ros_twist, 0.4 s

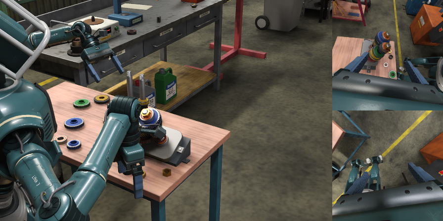R 279 -348 301, -1 0 -100, 0 -100 0, 110. L 424 251 344, 25 -68 -69, -94 -35 0, 103. Base. Camera -5 -1230 985, 36 81 -46, 91 -42 -2

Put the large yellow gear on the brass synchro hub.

right_twist: {linear: {x: 0.000, y: 0.000, z: 0.000}, angular: {x: 0.00, y: 0.00, z: 0.00}}
right_gripper: {position: 0.110}
left_twist: {linear: {x: 0.000, y: 0.000, z: 0.000}, angular: {x: 0.00, y: 0.00, z: 0.00}}
left_gripper: {position: 0.103}
cmd_vel: {linear: {x: -0.019, y: 0.066}, angular: {z: -0.106}}
